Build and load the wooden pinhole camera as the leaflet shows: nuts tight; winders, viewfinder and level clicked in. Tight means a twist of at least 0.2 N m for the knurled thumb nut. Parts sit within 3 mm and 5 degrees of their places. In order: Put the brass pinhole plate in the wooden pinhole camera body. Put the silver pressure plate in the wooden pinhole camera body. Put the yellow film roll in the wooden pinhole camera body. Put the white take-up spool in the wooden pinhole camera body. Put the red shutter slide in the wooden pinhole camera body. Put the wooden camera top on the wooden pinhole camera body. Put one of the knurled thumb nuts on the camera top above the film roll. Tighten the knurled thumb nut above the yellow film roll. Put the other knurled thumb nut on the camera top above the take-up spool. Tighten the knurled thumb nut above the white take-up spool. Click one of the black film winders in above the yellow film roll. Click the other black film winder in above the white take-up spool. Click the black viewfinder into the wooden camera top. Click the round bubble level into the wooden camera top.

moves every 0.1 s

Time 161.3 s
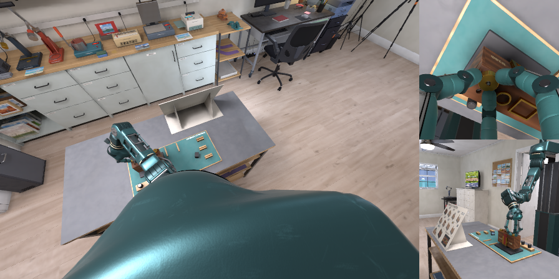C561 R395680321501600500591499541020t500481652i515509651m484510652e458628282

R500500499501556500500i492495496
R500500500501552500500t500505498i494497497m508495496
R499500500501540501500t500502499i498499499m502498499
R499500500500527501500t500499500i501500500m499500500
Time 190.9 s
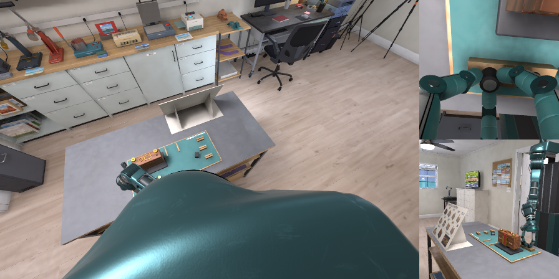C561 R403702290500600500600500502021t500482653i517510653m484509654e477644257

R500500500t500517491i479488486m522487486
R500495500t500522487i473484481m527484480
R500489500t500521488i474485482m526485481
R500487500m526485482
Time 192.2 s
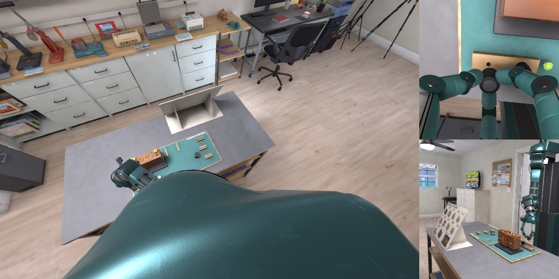C561 R404686292492600504600508502017t500483652i515509652m485508652e479644256

R512456522509501515500
R516461531511502515500
R521472540510503511500
R524483544508503506500
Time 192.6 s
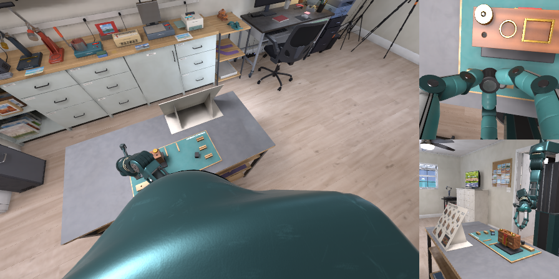C561 R410671306474595518597526501017t500483652i515509652m485508652e486646254

R527493547503503498500
R528498546497503491500
R526501542490503486500
R523501535486502483500
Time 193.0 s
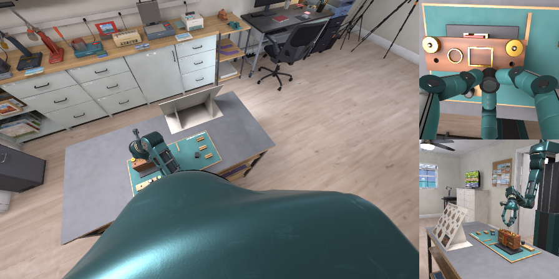C561 R421671324487599511599513496017t500483652i515509652m485508652e482643265

R517500524487502486500
R510500513490501490500
R504500504495501495500
hold
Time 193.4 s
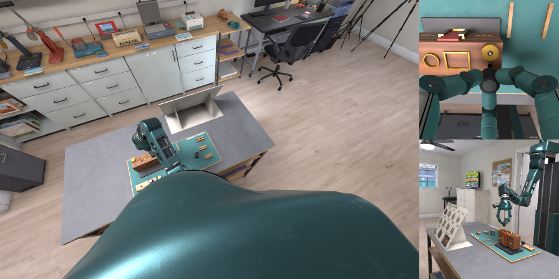C561 R425671328500600500600500494017t500483652i515509652m485508652e477638276

R501500499
hold
hold
hold
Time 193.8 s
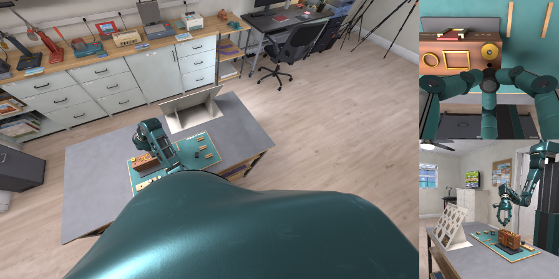C561 R425671329500600500600500494017t500483652i515509652m485508652e477638276

hold
R499500500
hold
hold
hold
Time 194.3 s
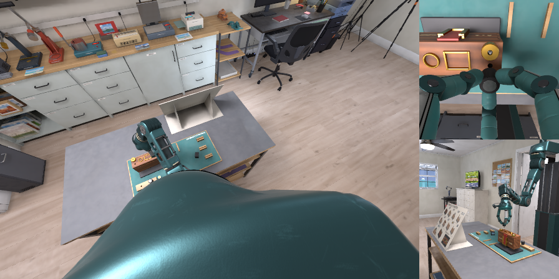C561 R425671329500600500600500494017t500483652i515509652m485508652e476638276

R500501500
R501503500
R501505500
R501506500
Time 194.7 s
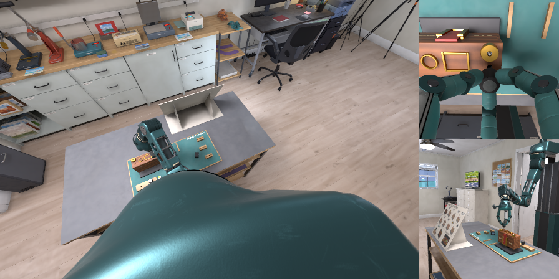C561 R425672329500600500600500494017t500483652i515509652m485508652e477638276

R500506500
R500506500
R500506500
R500505500
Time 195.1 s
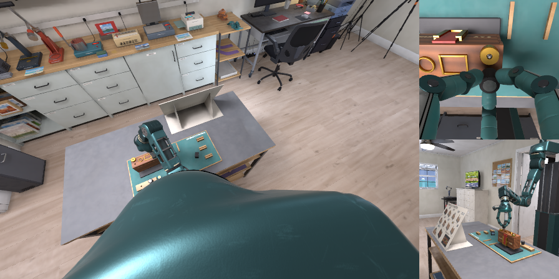C561 R425675329500600500600500494017t500483652i515509652m485508652e477639275

R500505500
R500505500
R501506500
R500505500
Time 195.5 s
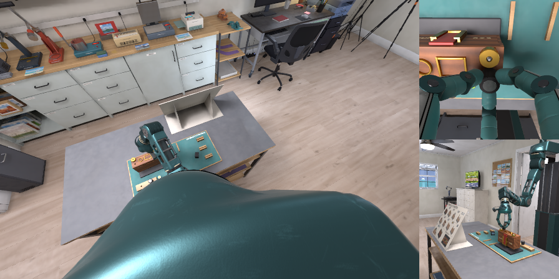C561 R426677329500600500600500494017t500483652i515509652m485508652e478639275

R500505500
R500505500
R500506500
R500506500
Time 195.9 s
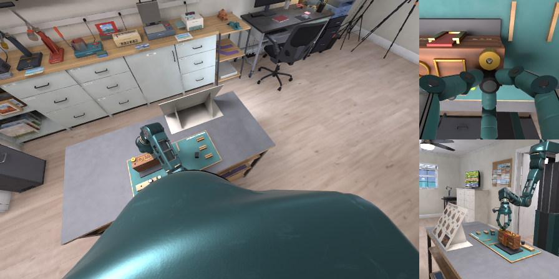C560 R425679329499600500600501494017t500484652i515509652m485508652e478639275

R500508500
R500510500
R500512500
R499501502500500500500i476485484
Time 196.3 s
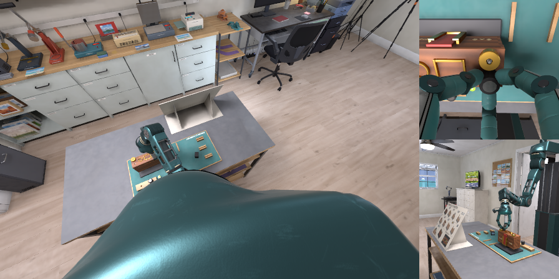C560 R425679329499600501600501494017t500484652i515509651m485508652e477639275

R499500501
R499501501i475485483
hold
hold
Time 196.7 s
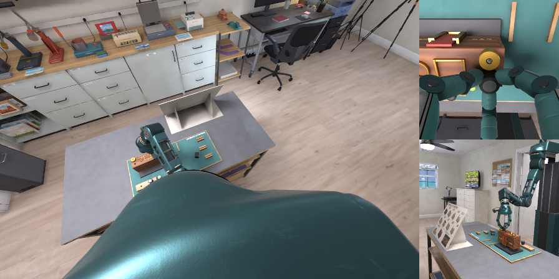C561 R425679329499600501600501494017t500483652i515509652m485508652e478640274

hold
R500501500500500499500t500520490i476486484m525486484
Rt500510496i488493494m513493494
R500500500t500499500i500500501m501500500
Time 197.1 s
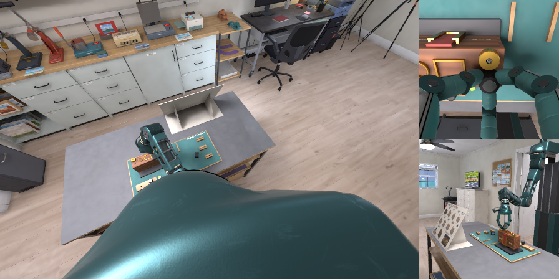C561 R425679329500600501600500494018t500483652i515509652m485509652e478640274

Ri501500500m499500500
Rt500499499i501501499m499501499
Rt500499499i501501499m499501499
Rt500497500i502501500m498501500
Rt500497500i503502500m497502500
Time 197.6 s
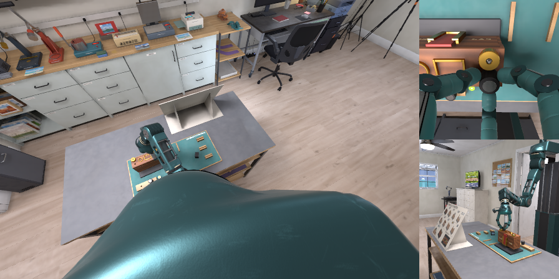C561 R425679329500600501600500494025t500479652i518510652m482510652e478639274

R500498500i502501500m498501500
R500490500m498501500
R499481498501500501500t500499500i501501500
R497480491508499507500
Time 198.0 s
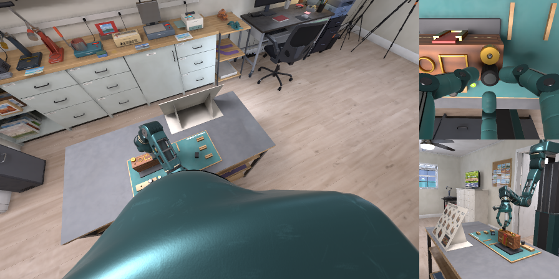C561 R425674328498600502600502494029t500477652i520511652m480511652e478639274

R493485480514498513500t500497500i503502500m497501500
R490491466516497516500
R487494456513497516500
R487501452505497509500t500499501
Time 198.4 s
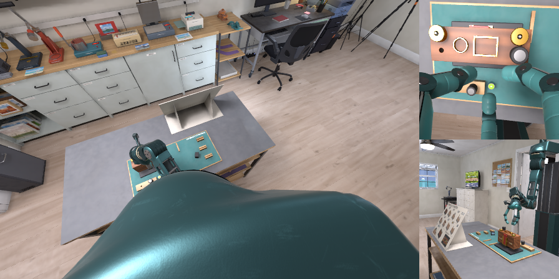C560 R420670315477595521597524500034t500475652i522513652m478513652e487645258

R488510454497496500500
R489524462490497491500
R491536470487497485500
R494541480487498485500
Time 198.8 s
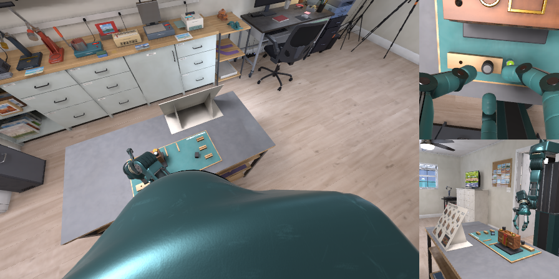C561 R417681299490599507600510502035t500474653i523513652m478513652e488646253

R497540487490499488500
R500531494494499492500
R500521497
R500511500
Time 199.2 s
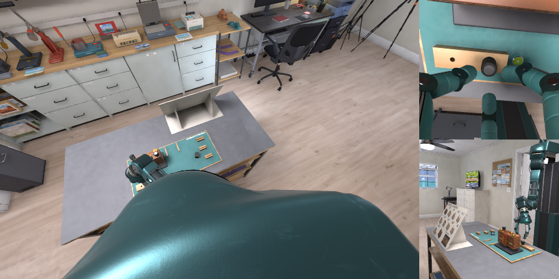C561 R417693296500600500600500503035t500474653i523513652m478513652e484645255

R501505500500500500500
hold
hold
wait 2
R500499499
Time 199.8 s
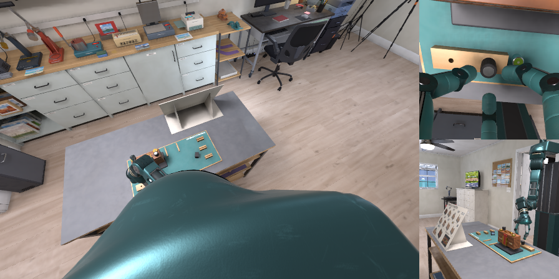C561 R417693296500600500600500503035t500474653i523513652m478513652e485645255

hold
R500499500
hold
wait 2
R500509500
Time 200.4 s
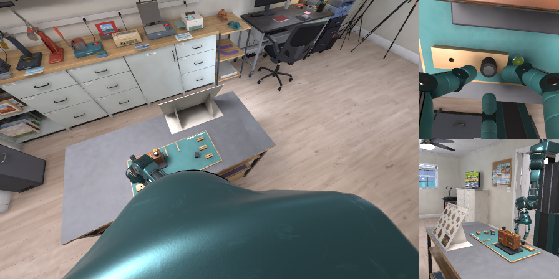C561 R417693296500600500600500503035t500474653i523513652m478513652e485645255

R499518500
R500522500
R500518500t500503500i499499501m502499501
R500511500t500506500i497498501m504498501
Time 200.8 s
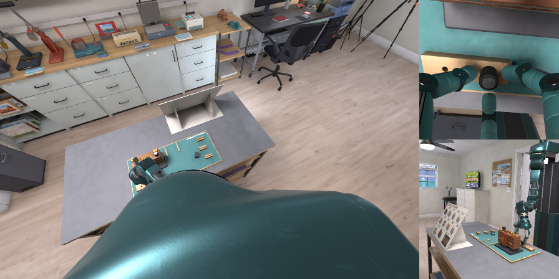C561 R417701296500600500600500503033t500476653i522513652m478513653e485645255

R500505500i496498500m504498500
R500501500t500506500i495497500m505497500
Rt500506500i495497500m506497500
Rt500506500i495497500m505497500
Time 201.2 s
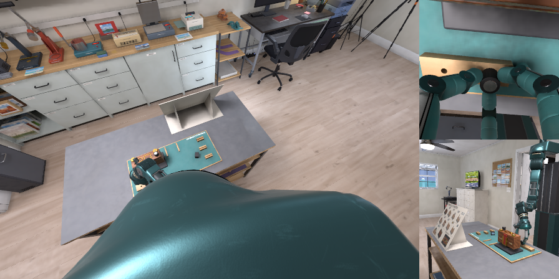C561 R416702296500600500600500503022t500483653i517510653m483510654e485646255

Rt500501499i495497499m501499499
Rt500506497i494496497m508496496
R500499500t500514493i484491491m518490490
R500494500t500517491i481489488m522487487
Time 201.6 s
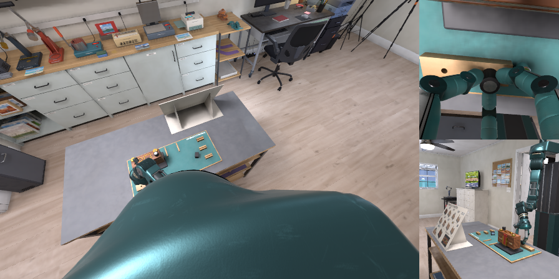C561 R417701296500600500600500503019t500484653i516509652m484509653e485646255

R500489500t500516492m521488488
R500488500
R500490500
R500494500
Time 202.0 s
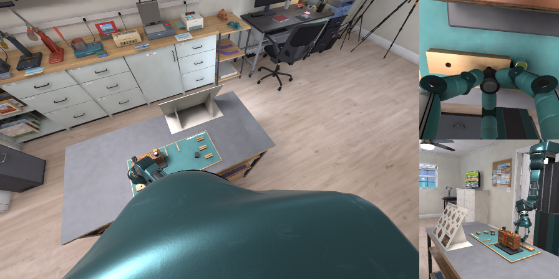C561 R417697296500600500600500503018t500484652i515509652m484509653e485645255

hold
hold
hold
R500490500
R499479501501501501500
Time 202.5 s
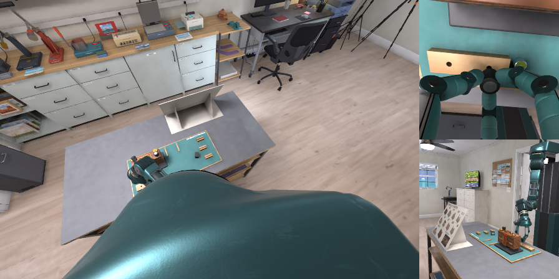C561 R417696296500600500600500503018t500484652i515509652m484509653e485645255

R497467503502501503500
R495460505503501505500
R490455509504501507500
R485458514505502508500t500517491i480488487m523486485
